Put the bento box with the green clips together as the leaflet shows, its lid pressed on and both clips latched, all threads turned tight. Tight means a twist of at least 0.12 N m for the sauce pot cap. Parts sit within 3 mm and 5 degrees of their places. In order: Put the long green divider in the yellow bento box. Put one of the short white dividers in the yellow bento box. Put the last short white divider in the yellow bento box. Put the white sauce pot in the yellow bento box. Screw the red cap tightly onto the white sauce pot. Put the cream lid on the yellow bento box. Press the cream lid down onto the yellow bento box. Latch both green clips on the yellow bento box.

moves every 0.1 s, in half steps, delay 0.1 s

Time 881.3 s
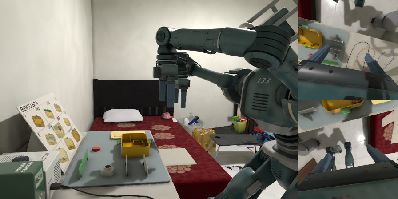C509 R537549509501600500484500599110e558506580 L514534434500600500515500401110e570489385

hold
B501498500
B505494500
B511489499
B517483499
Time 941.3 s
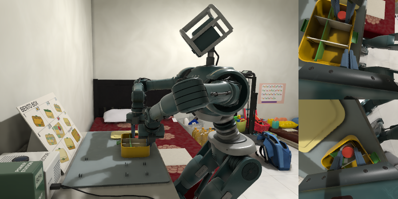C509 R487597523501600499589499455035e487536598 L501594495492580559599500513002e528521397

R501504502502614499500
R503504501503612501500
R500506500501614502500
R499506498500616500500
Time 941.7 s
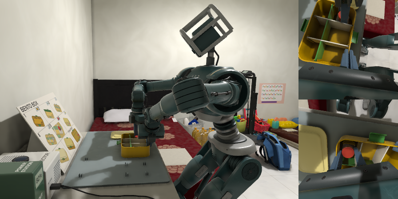C509 R487596523501600500530500405035e487538598 L501594495492580559599500513002e528521397

R500506500500614500500e502510499
R500506500501612502500
R497508499502610499500
R498506501500570500500
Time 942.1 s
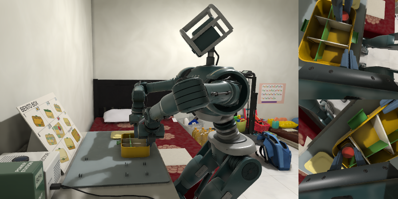C509 R487596523501600500452500413035e488541598 L501594495492580559599500513002e528521397

hold
hold
hold
R498506501503494501490
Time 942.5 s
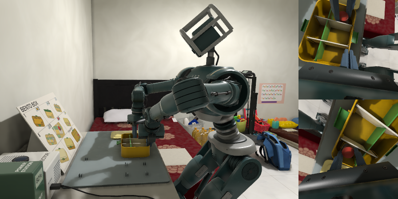C509 R487596523501600499435500424035e488541599 L501594495492580559599500513002e528521397

R498506501503488501510 L500500500500500500520
R500506500500488500507
R500504500
hold
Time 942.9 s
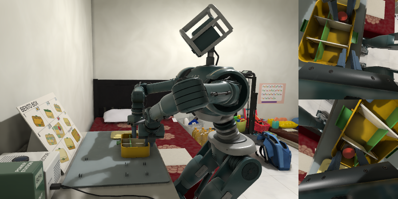C509 R487597523501600499440500420042e488541599 L501594495492581559599500513022e528521397

R500496500 L500496500
R500478500 L500478500e504482498
R499458503500500500522 L498458501500502500478
R495442519500494500500 L495450509496510502500
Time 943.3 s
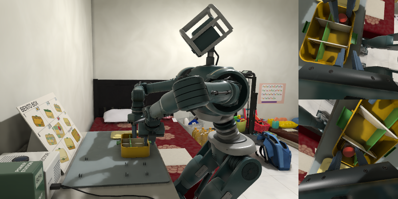C509 R487593523501600499440500420047e488539599 L500590495493580559599500512020e529518397

R487440540502484499500 L490454517493518505500
R478460568502474499500 L484470528490526508500
R474484587500468500500 L483488531489530509500
R469498597500466500500 L480498534487534510500
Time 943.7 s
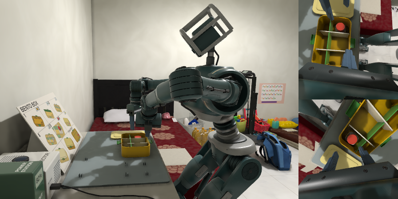C509 R483584536501600500455500411064e492534611 L498583500498584554600505495000e523514403

R469500597500464500500 L480500534487534510500
R471500597500464500500 L481502532487534510500
R471498597500464500500 L481502532489532509500
R468498596500464500500 L481500532489532509500
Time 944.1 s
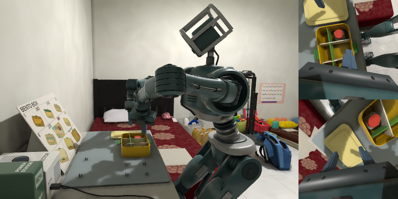C509 R476584557501600500479500402064e504533627 L493583507505589546595510470000e513513413

R468498596500464500500 L479500533489534509500e465490556
R470500595500464500500 L479500533487534510500
R472500590501466502500 L479500533488534512500
R477510570501472502500 L481500532489532511500
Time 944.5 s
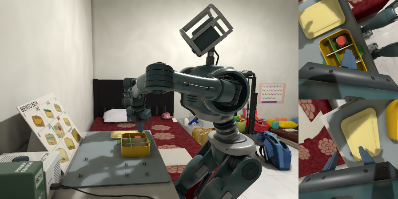C509 R470584577500600500504499400064e516531637 L489583514508593536583513446000e506511426

R485518547500482500500 L478500531489532509500
R493524525500490500500 L478500531487532510500
R497524508 L478500531487534510500
R498518501 L478500531487534510500
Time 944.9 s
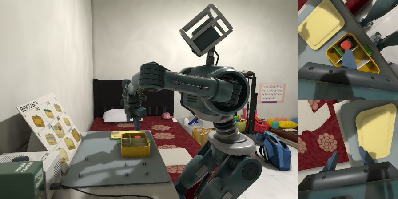C509 R468588583500600499514499401064e519532639 L484583521509596525567512427000e501511438

R499512498 L476500532489532509500
R499508498 L477500533489532511500
L476500532488534512500
L476500532487534510500
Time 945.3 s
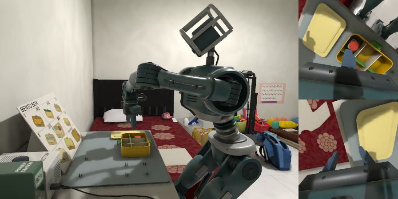C509 R468590583500600499514499401064e519532639 L480584527507599514546509412000e499511450

L476500532489534509500
L478500531489532509500
L478502531488532512500
L479510528489528509500
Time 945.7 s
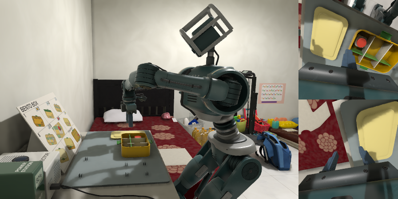C509 R468590583500600499513500401064e519532639 L475584534502600504522503403000e498512463

L483520522492522508500
L491524510497512503500
L497522503
L500518500
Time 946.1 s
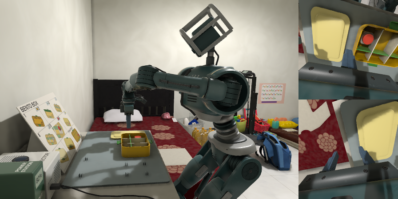C509 R468590583500600499514499401064e519532639 L472588537500600500512500401000e498514468

L500514500
hold
L500504500
hold
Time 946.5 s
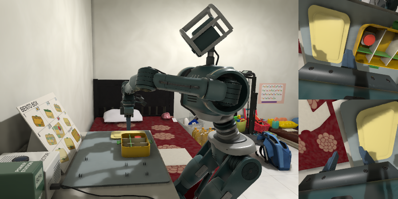C509 R468590583500600499514499401064e519532639 L472590537500600500512500401000e498515468

hold
hold
R500512500 L502512499
R498526501 L503526501
R498542501e497506497 L503542501
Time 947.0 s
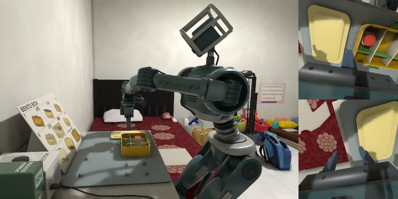C509 R468592583500600499513499401064e519533638 L473592537500600500512501401000e498517469

R500550500e497506497 L500550500
R500546500 L500546500499498498500
R500536500 L500534500
R499522498 L501522502500500500500
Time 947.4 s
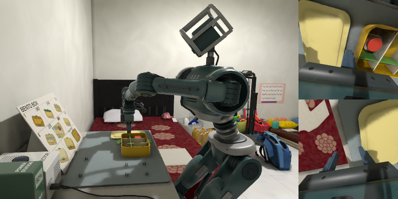C509 R467601583500600499514499401064e518535638 L473601537500600500513500401000e498522470

R500510496 L500512504
R502504490 L498504510
R503498486 L499496513
R504478488 L499476513
